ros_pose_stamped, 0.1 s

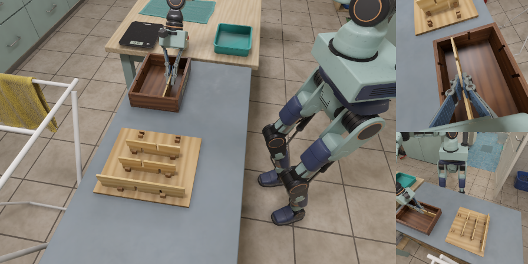R 607 -167 48, 17 48 -86, 94 -33 0, 5. Base. Camera 663 674 720, -13 -64 -76, -98 17 2
pose: {position: {x: 0.6067, y: -0.1667, z: 0.0475}, orientation: {x: -0.787, y: -0.560, z: -0.213, w: 0.151}}
gripper: {position: 0.0050}
base: {forward: 0.0000, left: 0.0000, turn_left: 0.000}

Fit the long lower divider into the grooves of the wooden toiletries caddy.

pose: {position: {x: 0.6067, y: -0.1667, z: 0.0465}, orientation: {x: -0.787, y: -0.559, z: -0.213, w: 0.151}}
gripper: {position: 0.0290}
